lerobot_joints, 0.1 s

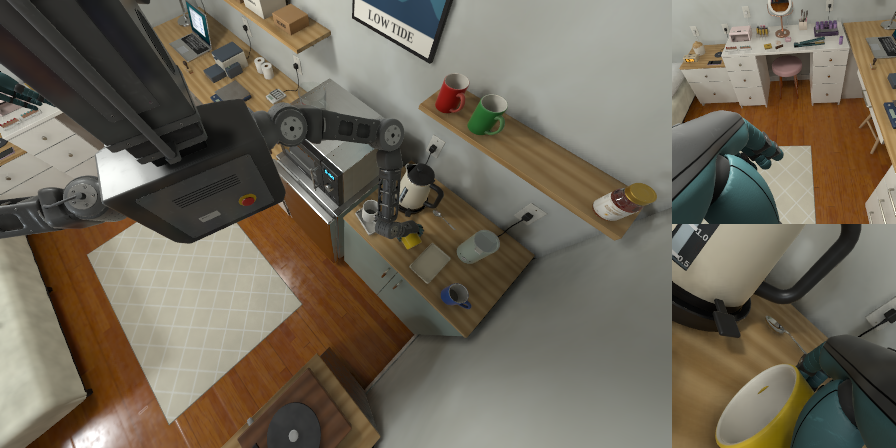R joints -29 69 -99 87 -15 -67 -151, -275 -597 926, -21 -14 -97, -1 -99 15, 71, tips 15 5 125, 21 90 126, 4 90 125, -13 89 122. L joints 113 81 -62 128 -78 105 -88, 364 297 1565, 5 -44 -90, -81 -54 22, 96, tips 15 12 123, 21 -106 124, 4 -106 125, -13 -107 122. Torso joints 701. Base. Camera -496 -137 2000, 37 -16 -92, -47 -88 -3
{"right_j1.pos": -29.0, "right_j2.pos": 69.5, "right_j3.pos": -99.3, "right_j4.pos": 87.3, "right_j5.pos": -15.2, "right_j6.pos": -66.6, "right_j7.pos": -151.2, "right_grip.pos": 73, "right_thumb_x.pos": 15.3, "right_thumb_y.pos": 4.7, "right_thumb_z.pos": 124.8, "right_index_x.pos": 21.0, "right_index_y.pos": 90.0, "right_index_z.pos": 125.6, "right_middle_x.pos": 4.1, "right_middle_y.pos": 90.3, "right_middle_z.pos": 125.0, "right_ring_x.pos": -12.8, "right_ring_y.pos": 89.4, "right_ring_z.pos": 121.8, "left_j1.pos": 113.0, "left_j2.pos": 81.2, "left_j3.pos": -61.6, "left_j4.pos": 127.6, "left_j5.pos": -77.7, "left_j6.pos": 105.2, "left_j7.pos": -87.7, "left_grip.pos": 100, "left_thumb_x.pos": 15.1, "left_thumb_y.pos": 12.0, "left_thumb_z.pos": 123.1, "left_index_x.pos": 21.1, "left_index_y.pos": -105.7, "left_index_z.pos": 124.2, "left_middle_x.pos": 4.0, "left_middle_y.pos": -106.2, "left_middle_z.pos": 125.3, "left_ring_x.pos": -12.6, "left_ring_y.pos": -106.9, "left_ring_z.pos": 121.5, "t1.pos": 700.9, "forward.pos": 0.0, "left.pos": 0.0, "turn_left.pos": 0.0}

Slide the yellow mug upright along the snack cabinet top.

{"right_j1.pos": -31.0, "right_j2.pos": 70.5, "right_j3.pos": -98.4, "right_j4.pos": 88.9, "right_j5.pos": -17.4, "right_j6.pos": -67.0, "right_j7.pos": -140.4, "right_grip.pos": 58, "right_thumb_x.pos": 14.9, "right_thumb_y.pos": 32.8, "right_thumb_z.pos": 121.9, "right_index_x.pos": 20.1, "right_index_y.pos": 74.1, "right_index_z.pos": 124.8, "right_middle_x.pos": 4.3, "right_middle_y.pos": 81.4, "right_middle_z.pos": 124.3, "right_ring_x.pos": -12.6, "right_ring_y.pos": 85.6, "right_ring_z.pos": 121.8, "left_j1.pos": 113.0, "left_j2.pos": 81.2, "left_j3.pos": -61.6, "left_j4.pos": 127.6, "left_j5.pos": -77.7, "left_j6.pos": 105.2, "left_j7.pos": -87.6, "left_grip.pos": 100, "left_thumb_x.pos": 15.0, "left_thumb_y.pos": 11.9, "left_thumb_z.pos": 123.1, "left_index_x.pos": 21.1, "left_index_y.pos": -105.6, "left_index_z.pos": 124.2, "left_middle_x.pos": 4.0, "left_middle_y.pos": -106.2, "left_middle_z.pos": 125.3, "left_ring_x.pos": -12.6, "left_ring_y.pos": -106.9, "left_ring_z.pos": 121.5, "t1.pos": 701.0, "forward.pos": -0.2, "left.pos": -0.1, "turn_left.pos": 0.0}
